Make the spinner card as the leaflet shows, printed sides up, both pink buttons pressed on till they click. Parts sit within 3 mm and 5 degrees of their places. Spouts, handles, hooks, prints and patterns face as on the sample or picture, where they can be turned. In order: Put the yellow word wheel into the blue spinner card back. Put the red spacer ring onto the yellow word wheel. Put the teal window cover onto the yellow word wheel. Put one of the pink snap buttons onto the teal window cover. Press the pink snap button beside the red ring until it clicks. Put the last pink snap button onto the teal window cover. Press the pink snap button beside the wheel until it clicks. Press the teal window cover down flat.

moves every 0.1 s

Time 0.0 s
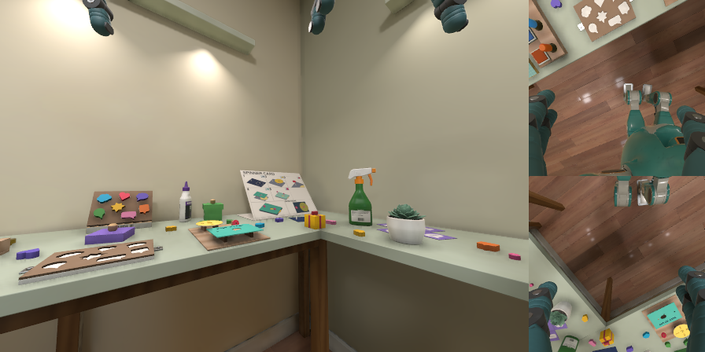C496 R533456294500600500400500494126t500425646i512574647m488574647e600428286 L435457295499600500600501506126t500575645i512426647m488426647e378434262 E496497

hold
R500497500e498502505 L500497500
R500491499e495504512 L500491499e500492499
R500484499e493501515 L500484499e501485498
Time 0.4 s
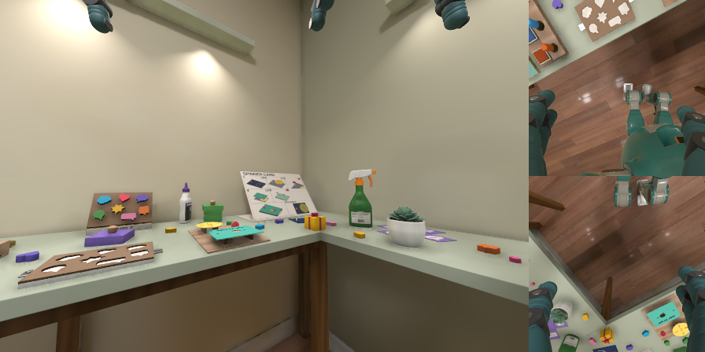C496 R534451294500600500400500495126t500425646i512574647m488574647e600427288 L436453297499600500600501505126t500575645i512426647m488426647e379431264 E496497

R500478499e493492510 L500477499501500500500e502481499
R500475499501500500500e495483502 L500474499e503478498
R500477500e498480498 L500478499e502478497
R500479500e500480497 L500480500e501479498
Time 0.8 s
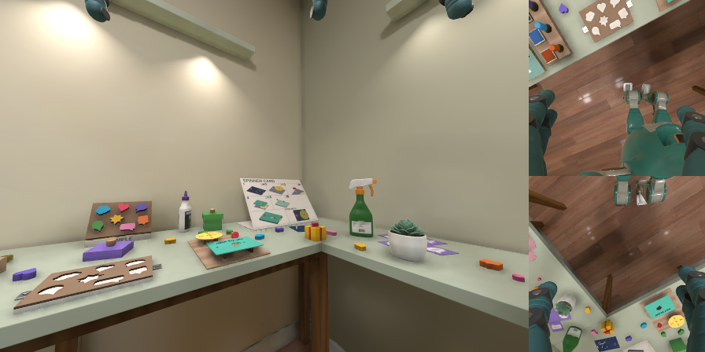C497 R533451292500600501400500495126t500425646i512574647m488574647e597432289 L436453294499600501600501506126t500575645i512426647m488426647e380432260 E496497

R500479500e500478496 L500478501e502478498
R500480500e500479496 L500479500e501479498
R499479500e500479496 L500480500e501479498
R499482501e500481497 L500483501e501481499
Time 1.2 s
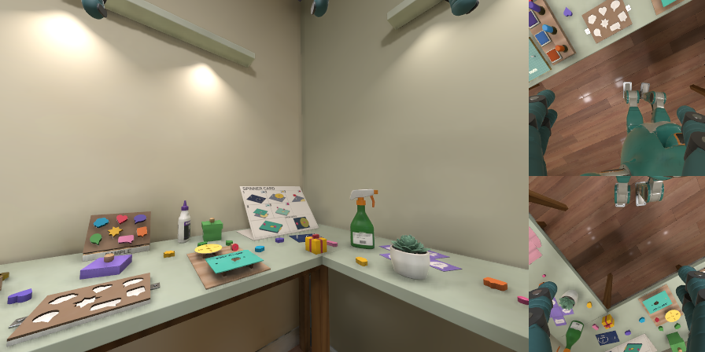C496 R533450292500600501400500495126t500425646i512574647m488574647e597430287 L436451294499600501600501505126t500575645i512426647m488426647e380431259 E496497

R500490502499500500500e503484497 L500489502e499484498
Re503493499 L500498502499500500500
R500501501
hold
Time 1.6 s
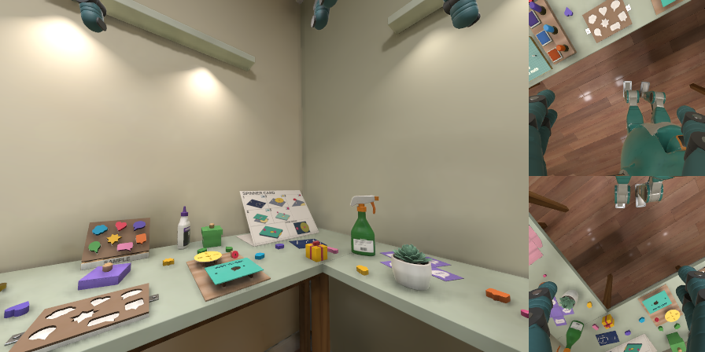C496 R535455293500600500400500492126t500425646i512574647m488574647e600432288 L437457293499600500600501508126t500575645i512426647m488426647e383433256 E496497

hold
hold
E500517
hold
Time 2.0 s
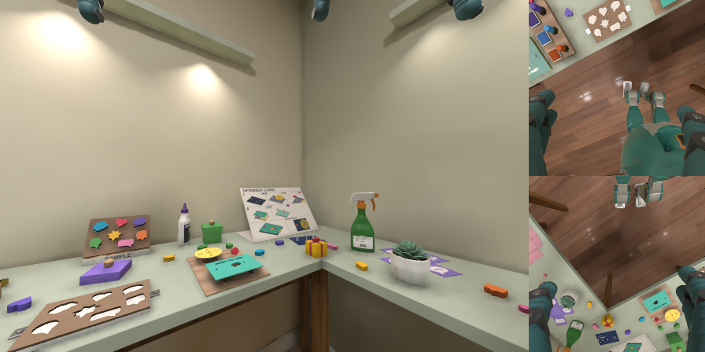C497 R535454293500600500400500492126t500425646i512574647m488574647e600432288 L437456293499600500600501508126t500575645i512426647m488426647e383432256 E496498

hold
hold
hold
hold
E503501
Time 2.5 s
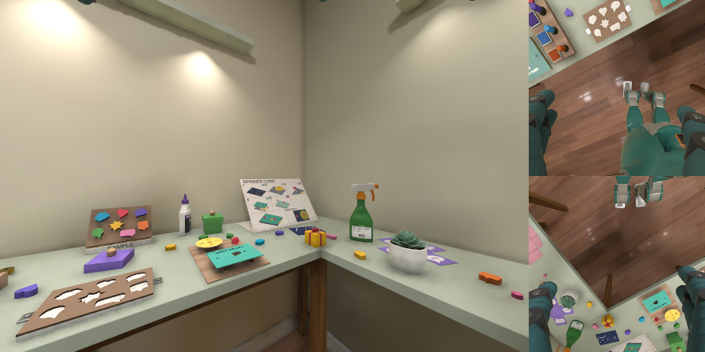C499 R535453293500600500400500492126t500425646i512574647m488574647e600431288 L437455292499600500600501508126t500575645i512426647m488426647e383431255 E496500

E520509
E550522
E584536
E611548
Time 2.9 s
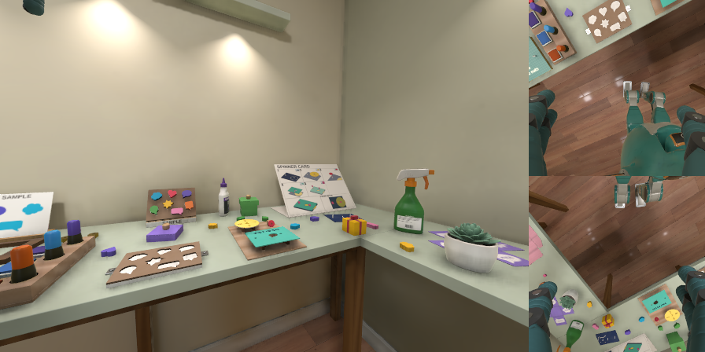C504 R546453286500600500401500511126t500425646i512574647m488574647e608431269 L450455304499600500599501489126t500575645i512426647m488426647e389431278 E510506

E625554
E621552
E600543
E566529
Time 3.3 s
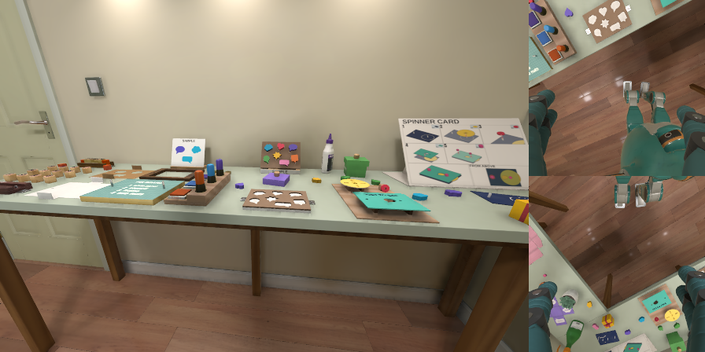C517 R567445253500600500419500559126t500425646i512574647m488574647e613423208 L493447317499600501581501441126t500575645i512426647m488426647e427423324 E538518

hold
hold
hold
hold
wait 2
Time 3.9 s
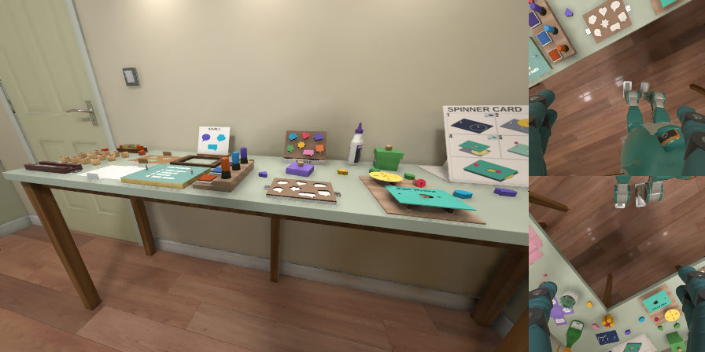C519 R568441245500600500427500568126t500425646i512574647m488574647e608419194 L501443317499600501573501432126t500575645i512426647m488426647e437419332 E543520

hold
E491500
E470500
E441500
E410500
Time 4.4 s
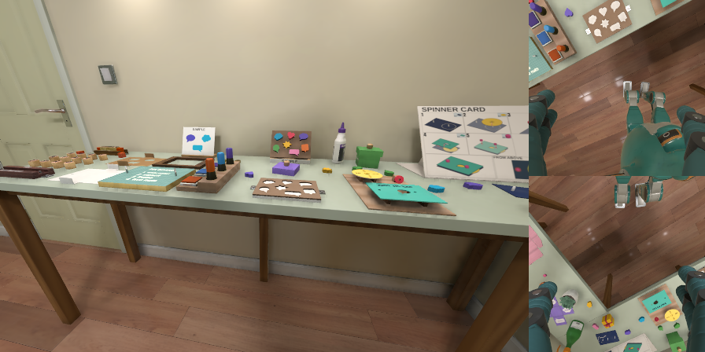C519 R566443252500600500423500563126t500425646i512574647m488574647e609420204 L495444319499600501578501437126t500575645i512426647m488426647e430421330 E537520

E382500
E362500
E349500
E346500
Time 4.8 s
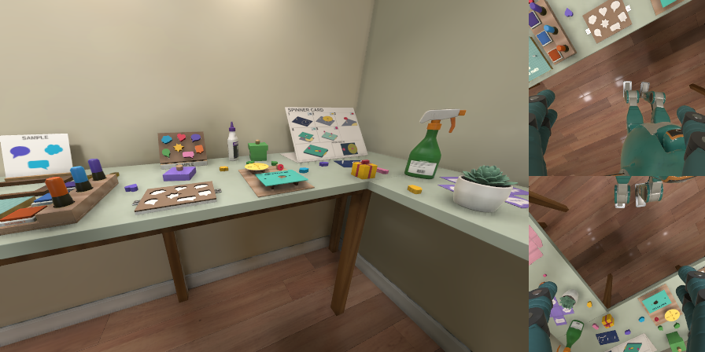C520 R546445280500600500401500516126t500425646i512574647m488574647e608423260 L451447302499600500599501484126t500575645i512426647m488426647e389423279 E504520

E352500
E366500
E389500
E419500
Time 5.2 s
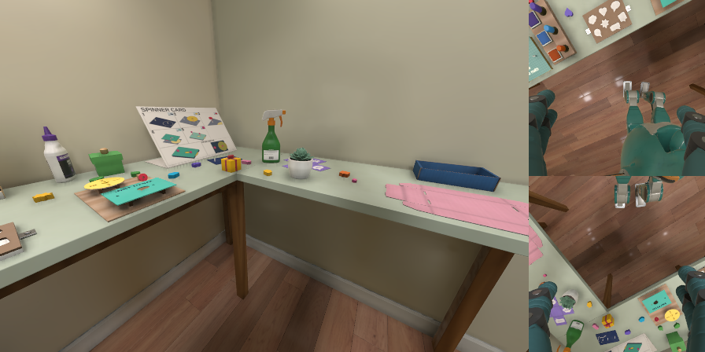C520 R506445299500600500411500454126t500425646i512574647m488574647e568423320 L417446261499600500589501546126t500575645i512426647m488426647e381423205 E469520

E452500
hold
hold
hold
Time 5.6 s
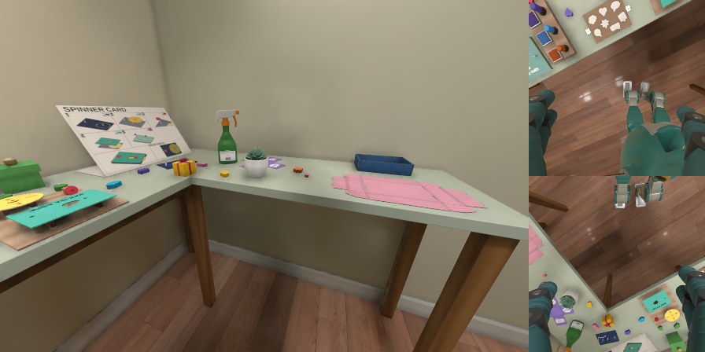C520 R490445298500600500423500436126t500425646i512574647m488574647e546423332 L411447242499600499577501564126t500575645i512426647m488426647e388423180 E460520

hold
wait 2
E503500
E519505
E548514
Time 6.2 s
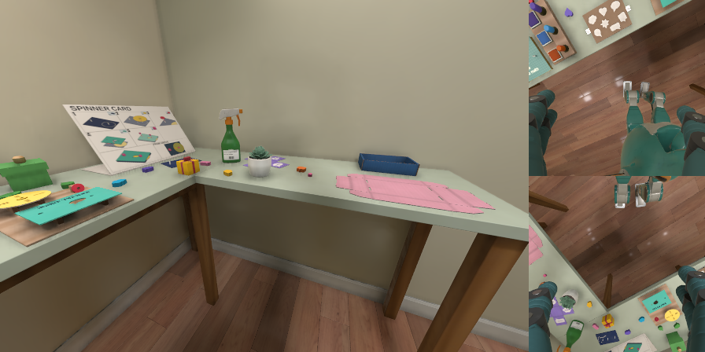C521 R492445299500600500422500437126t500425646i512574647m488574647e548423331 L411447243499600499578501563126t500575645i512426647m488426647e387423182 E462521

E577524
E592529
E586527
E560519
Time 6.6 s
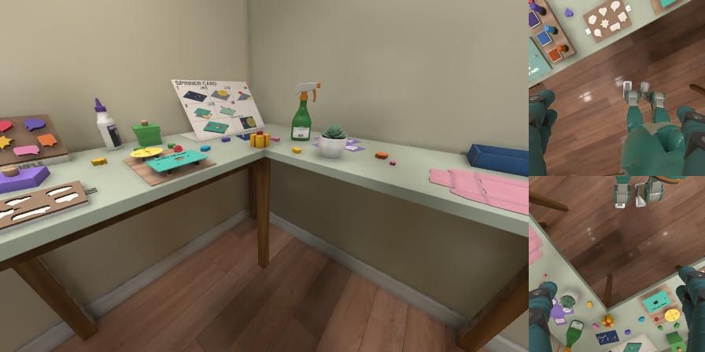C526 R516443298500600500405500467126t500425646i512574647m488574647e580420310 L422444273499600500594501533126t500575645i512426647m488426647e378421224 E483527

hold
hold
hold
hold
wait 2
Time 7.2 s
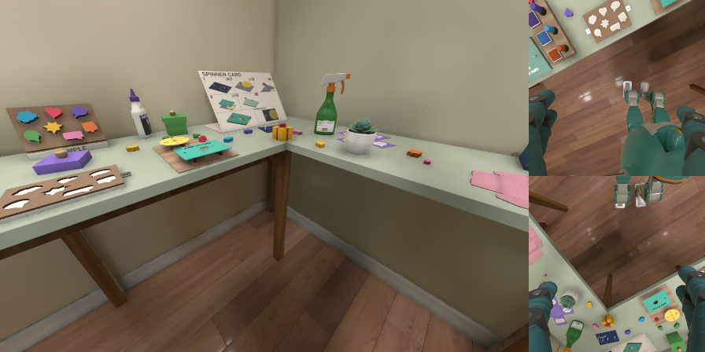C529 R524446293500600500402500479126t500425646i512574647m488574647e589424297 L428448280499600500598501521126t500575645i512426647m488426647e379424236 E487529

hold
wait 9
B505499502
B514496506
B526493511
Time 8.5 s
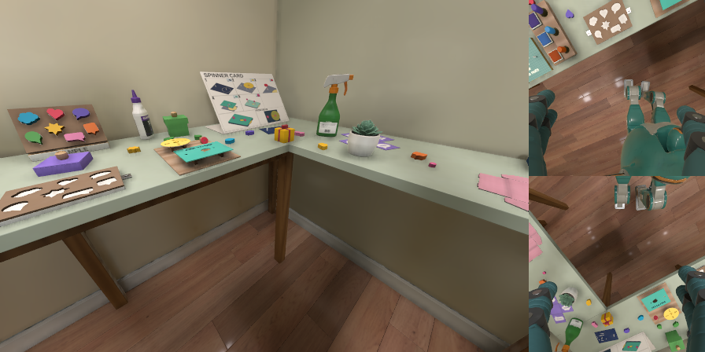C529 R524446295500600500402500479126t500425646i512574647m488574647e589424298 L428448281499600500598501522126t500575645i512426647m488426647e379425236 E487529

B538490516
B547488520
R500501503 B554487523
B559486525
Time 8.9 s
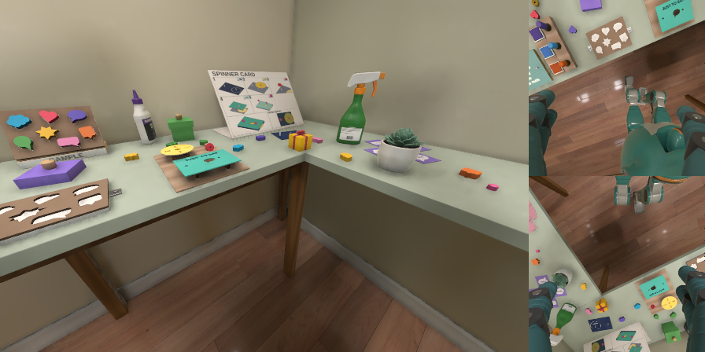C528 R526441302500600500402500478126t500425646i512574647m488574647e592419303 L430443288499600500597501522126t500575645i512426647m488426647e381419241 E487529

B561485526
B560485526
B557486525
B552488523
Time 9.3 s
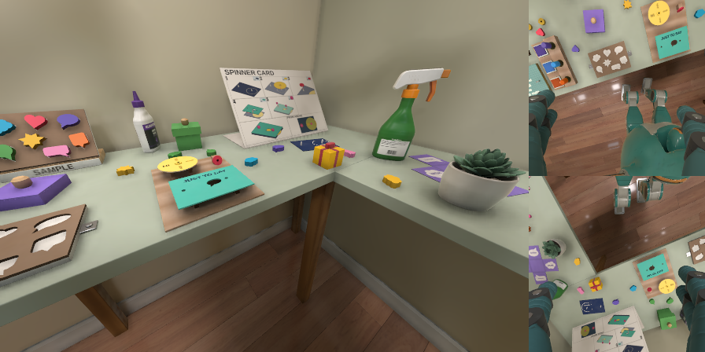C528 R521440297500600500403500477126t500425646i512574647m488574647e586418299 L425442282499600500597501523126t500575645i512426647m488426647e377418235 E487529

B545489520
B536491516
B526494511
B514496506
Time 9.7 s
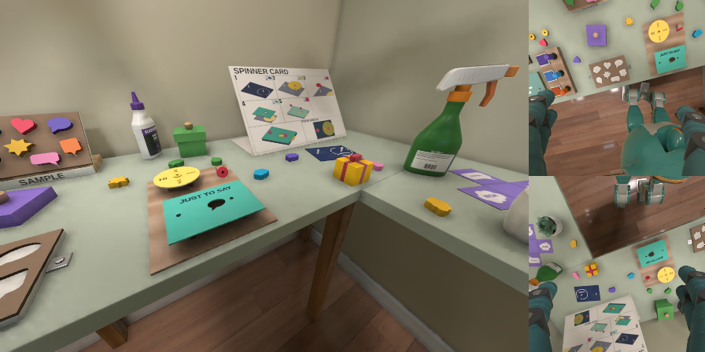C529 R522443296500600499402500478126t500425646i512574647m488574647e587420299 L426444282499600500598501522126t500575645i512426647m488426647e377420237 E487529

hold
hold
hold
hold
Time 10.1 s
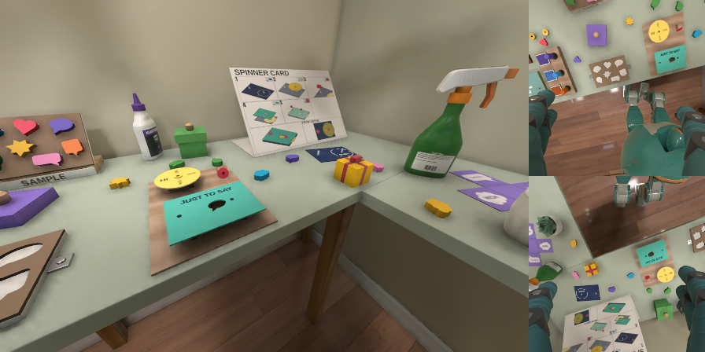C528 R522443295500600500402500479126t500425646i512574647m488574647e587420300 L426444281499600500598501522126t500575645i512426647m488426647e377421238 E487529

hold
hold
hold
R495506502500498500500t500503500i500497500m500497500e499498499
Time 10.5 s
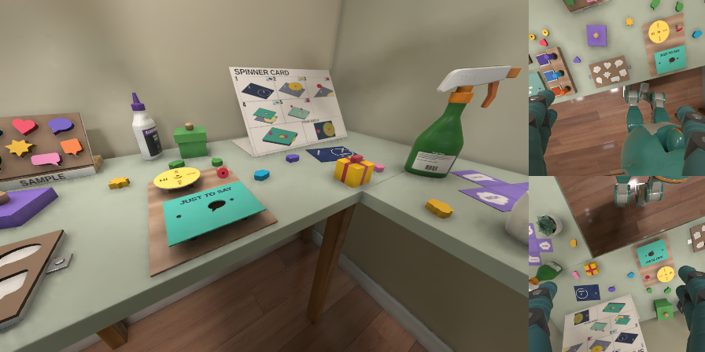C529 R522443295500600500402500478126t500425646i512574647m488574647e587420300 L426444281499600500598501522126t500575645i512426647m488426647e377421237 E487529

R489513505500496500500t500512500i500489500m500489500e497498500
R483519507500494500500i500489500m500489500e492502505
R479525509500492500500t500510499i500490499m500490499e488508511
R474531512499491500500t500507499i500490499m500490499e483512515
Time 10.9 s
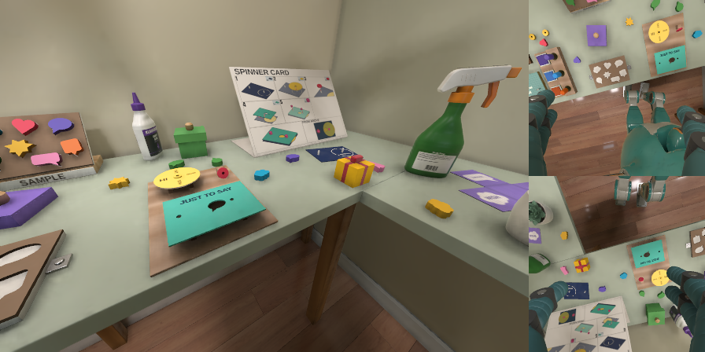C529 R514452299500600499405500468104t500439646i512560647m488560647e583421302 L426444281499600500598501522126t500575645i512426647m488426647e377420237 E487529

R471535514499490501500t500506500i500489500m500489500
R469537514500489501500t500506500i500488500m500488500
R468537514500488501500t500506500i500487498m500487498
R468537514500489501500t500507500i500488493m500488493
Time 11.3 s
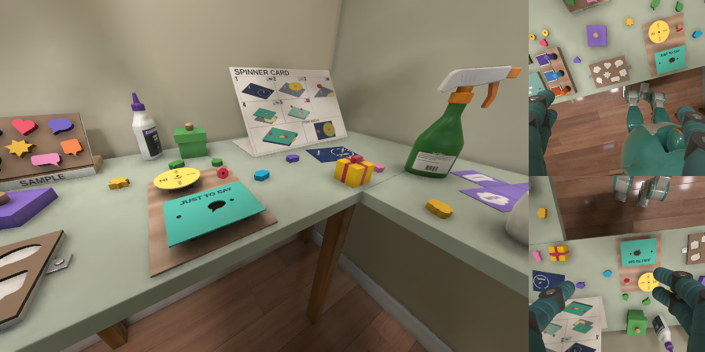C529 R500469306500600498412499453081t500446645i512544645m488544645e573429309 L426444281499600500598501522126t500575645i512426647m488426647e377421237 E487529

R469537514500489501500t500508500i500487487m500487487
R469536514500489501500t500509499i500488487m500488487e473519511
R469536514500489501500t500509495i500489491m500489491e473518509
R469537513500489501500t500509491i500490496m500490496e473520508
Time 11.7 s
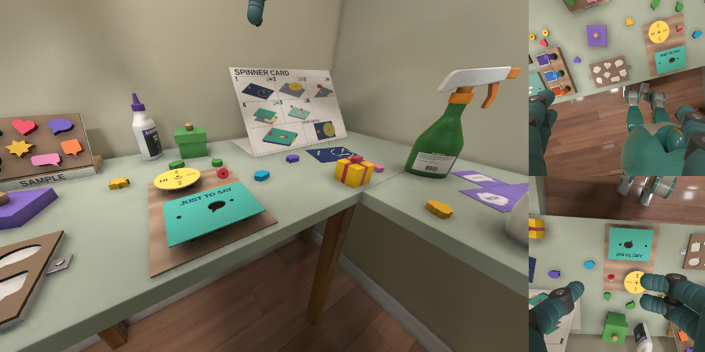C529 R486485312500600498421498438054t500457643i512529631m488529631e561438315 L426444281499600500598501521126t500575645i512426647m488426647e377421237 E487529

R468538514500488501500t500510488i500491499m500491499e472522507
R468537514500489501500t500511489i500495500m500495500e472522505
R469537514500489501500t500510493i500495500m500495500e471522503
R469535514500489501500t500507497i500495500m500495500e470522501
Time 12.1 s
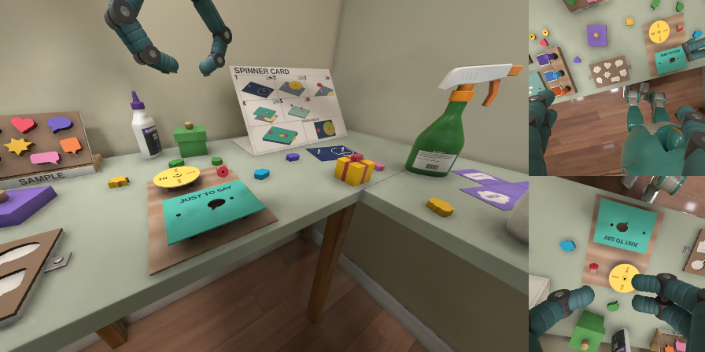C529 R472501319500600497433497426033t500471630i512521631m488521631e548447317 L426443282499600500598501522126t500575645i512426647m488426647e377420238 E487529

R469535514500489501500t500506499
R471540513500489501500t500505500i500497500m500497500
R474538512500490501500t500507500
R480535509500491501500
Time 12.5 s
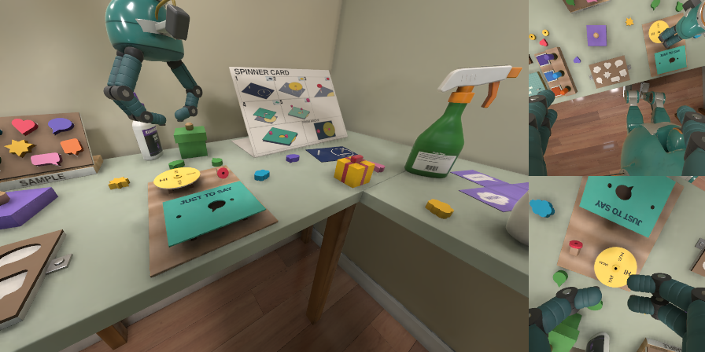C529 R460519324500600495446496416022t500478630i512517631m488517631e535458316 L426444282499600500598501522126t500575645i512426647m488426647e377421237 E487529

R486530506501492501500t500505500
R491522504501495501500t500501499i500498499m500498499
R494516503t500502500i500500499m500500499
R497509502t500501500i500501500m500501500
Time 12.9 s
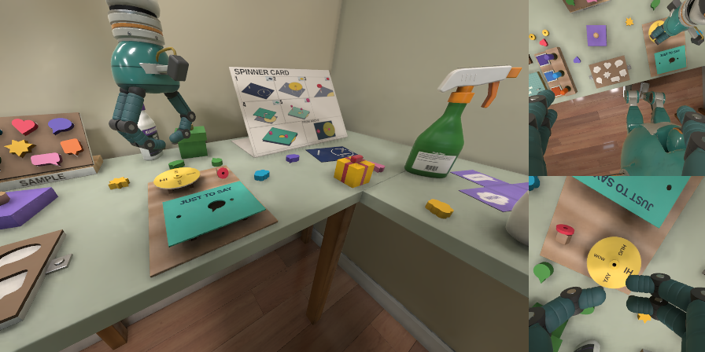C529 R456528326499600496452496413018t500481629i512517630m488517630e529465315 L426444281499600500598501522126t500575645i512426647m488426647e377420237 E487529

R499503500i500501500m500501500
hold
hold
hold
R501508500500499500500
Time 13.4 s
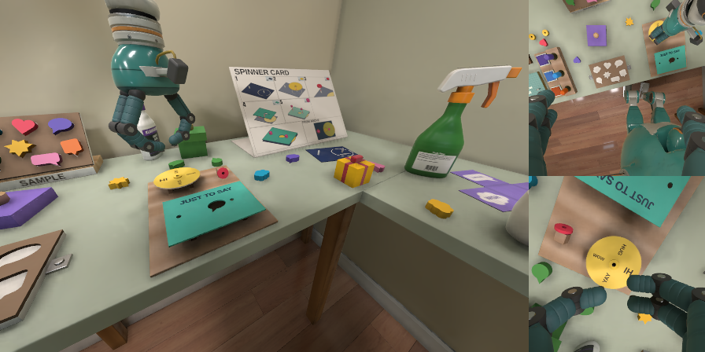C529 R456528326499600496451496413019t500481630i512517630m488517630e529465314 L426444281499600500598501522126t500575645i512426647m488426647e377421237 E487529

R501516500
R501522500
R501524500
R502520500
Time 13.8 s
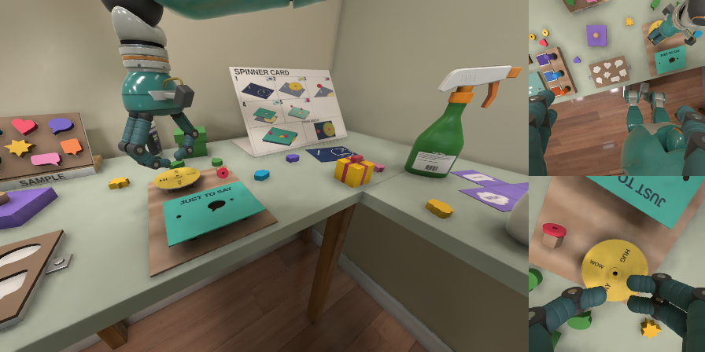C529 R457537326500600496452496412019t500482630i512517630m488517630e529470314 L426444281499600500598501522126t500575645i512426647m488426647e377421237 E487529

R501514500
R500510500
R500508500
hold
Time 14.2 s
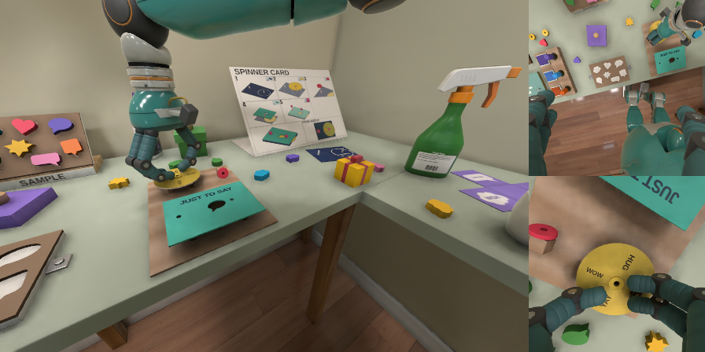C529 R457542326499600496452496412019t500482630i512517630m488517630e529473314 L426444281499600500598501522126t500575645i512426647m488426647e377421237 E487529

hold
Rt500504500i500496500m500496500
Rt500505500
R500500500i500495500m500495500
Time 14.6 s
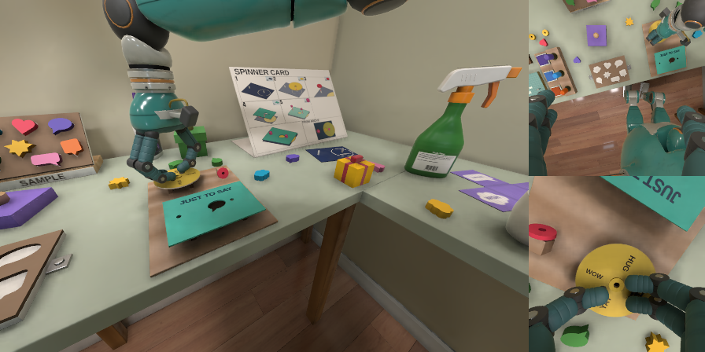C529 R457542326499600496452496412013t500485630i512515630m488515630e529474314 L426444281499600500598501522126t500575645i512426647m488426647e377421237 E487529

Rt500504500i500495500m500495500
Rt500503500i500495500m500495500
Rt500498500i500501500m500495500
Ri500500499m500495500
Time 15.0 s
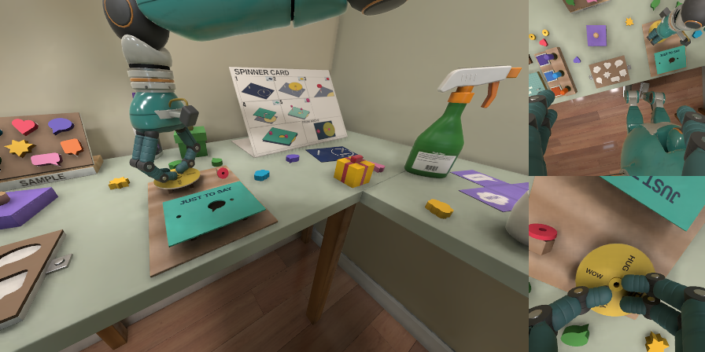C529 R457542326499600496452496412007t500486630i512512631m488509630e529473314 L426444281499600500598501522126t500575645i512426647m488426647e377421237 E487529

Rm500495500
Rt500502499i500499500m500501500
Rt500505498i500497499m500500499
Rt500506500i500495500m500498500
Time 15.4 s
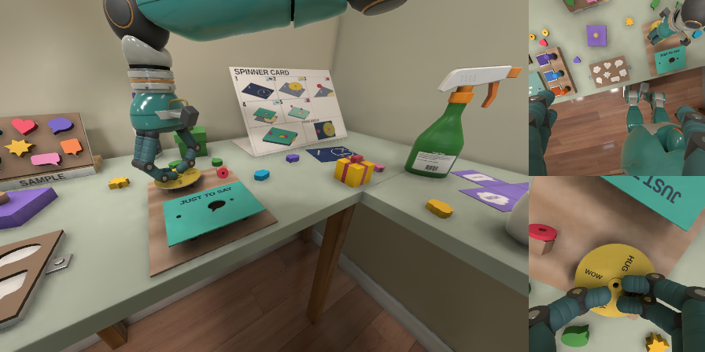C529 R457542326499600496452496412006t500486629i512512630m488507630e529474314 L426444281499600500598501522126t500575645i512426647m488426647e377421237 E487529

Rt500501500i500499500m500499500
Rt500502498i500497498m500498499
Rt500504497i500496497m500498499
Rt500505497i500495497m500498499
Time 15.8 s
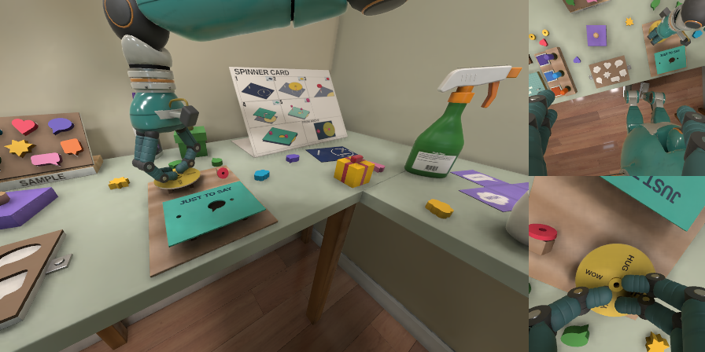C529 R457542326499600496452496412005t500487630i512513631m488505629e529474314 L426444282499600500598501522126t500575645i512426647m488426647e377421237 E487529

Rm500497499
Rt500505497i500494497
hold
Rt500506497
hold
R500495500
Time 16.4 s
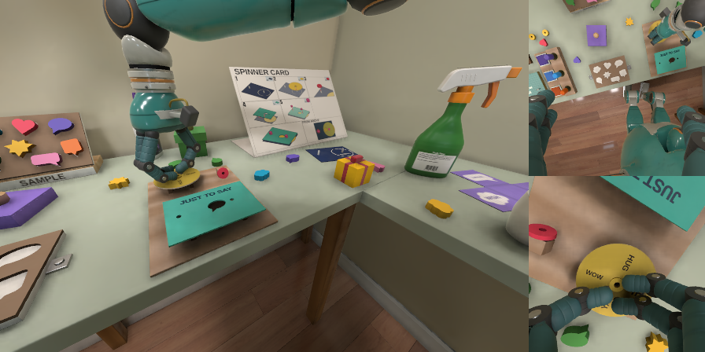C529 R457542326499600496452496412003t500487630i512513631m488502629e529474314 L426444281499600500598501522126t500575645i512426647m488426647e377421237 E487529

R500489500
R500481500
R502475501500501500500
R507472504500502500500e508482504
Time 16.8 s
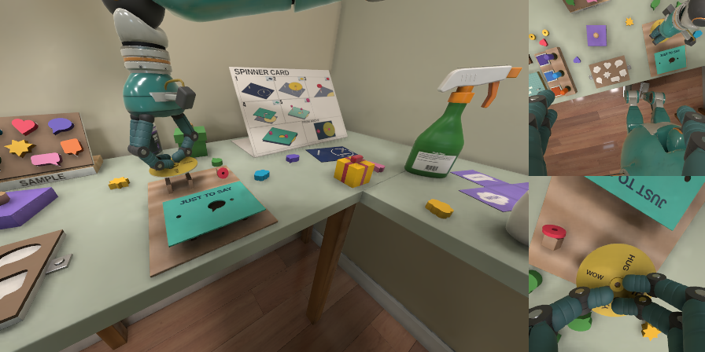C529 R457535326499600496452496412003t500488630i512513631m488502629e530470315 L426444281499600500598501522126t500575645i512426647m488426647e377421237 E487529

R513474506500503500500e514482505
R523483511500503500500e522489507
R533492516499503500500e531495508
R540498520499503500500
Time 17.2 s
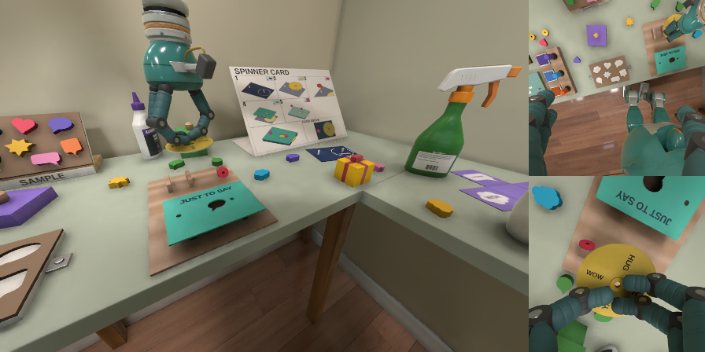C529 R467526331499600496448496415003t500488630i512513631m488502629e540464318 L426444282499600500598501522126t500575645i512426647m488426647e377421237 E487529

R543499522500503500500
R543501521500504500500
R544500522500504500500
R544500522499504500500e536496499
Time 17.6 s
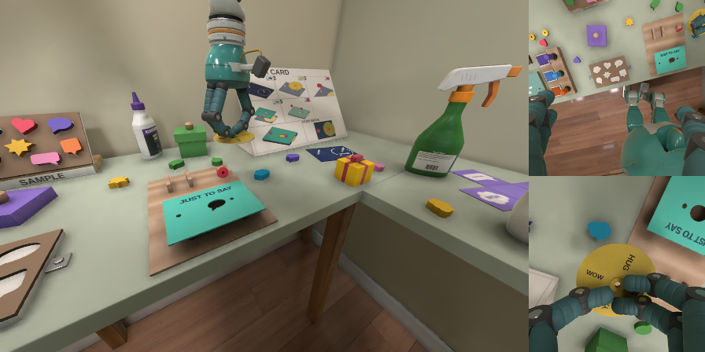C529 R486526340498600496443496418003t500488630i512513631m488502629e558464319 L426444282499600500598501522126t500575645i512426647m488426647e377420237 E487529

R544500522499504499500
R544500522500504499500
R544500521500504500500
R545500522500504500500t500504498i500492496
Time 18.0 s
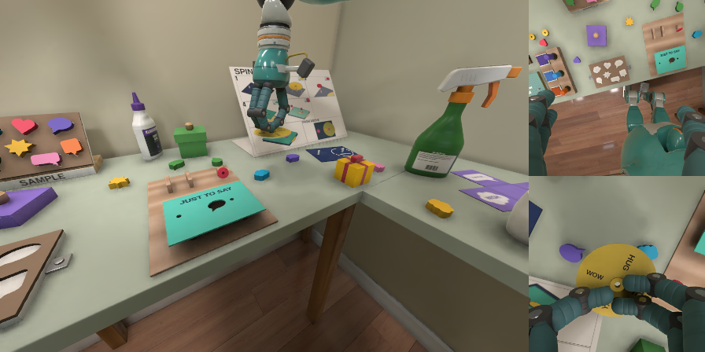C529 R506526349498600496438495422003t500488630i512513631m488502628e573463317 L426444282499600500598501522126t500575645i512426647m488426647e377421237 E487529

R545501522500503499500
R544500522500503500500e524495493
R543500522500504500500
R543499522501504500500
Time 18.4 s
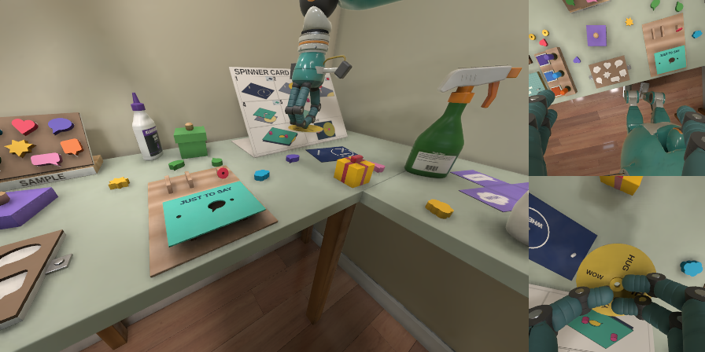C529 R526526359498600495434495425003t500488630i512513631m488502628e584462314 L426444281499600500598501522126t500575645i512426647m488426647e377420237 E487529

R543501521500504499500
R543501522500504499500
R541503521500504500500
R536511517500503500500
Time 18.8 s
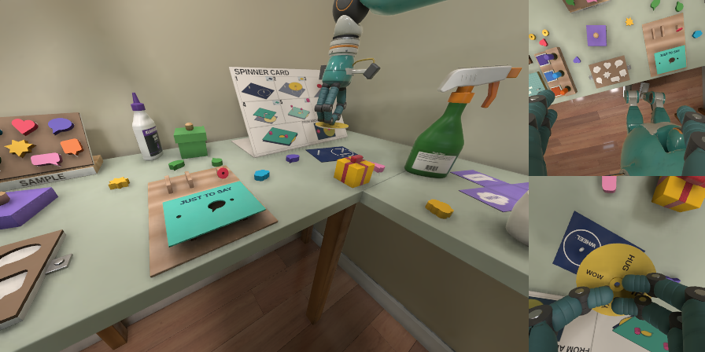C529 R545527368498600495430495429003t500488630i512513631m488502628e590463311 L426444281499600500598501522126t500575645i512426647m488426647e377421237 E487529

R529520513500503500500e505506498
R518525510
R511524506501502500500
R506519503
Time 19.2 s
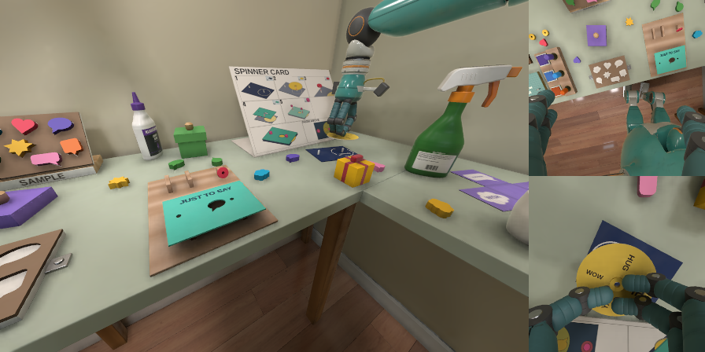C529 R554536372497600495427495432003t500488630i512513631m488502628e592467311 L426444282499600500598501522126t500575645i512426647m488426647e377420237 E487529

R504513502500501500500
R501507501
hold
R500500500
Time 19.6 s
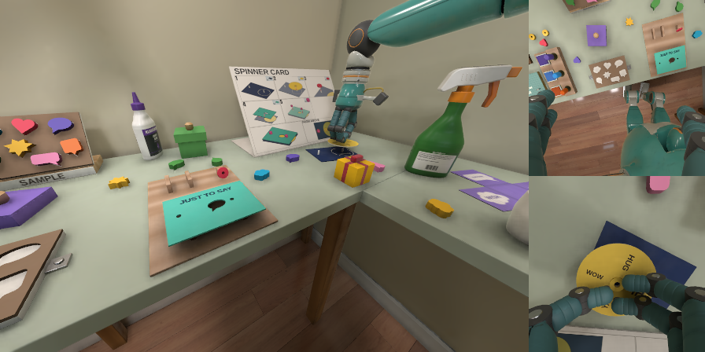C529 R555540373497600495427495432003t500488630i512513631m488502628e591469311 L426444282499600500598501522126t500575645i512426647m488426647e377420237 E487529

hold
hold
R502503498500500499500
R503506497
R502505497501500499500
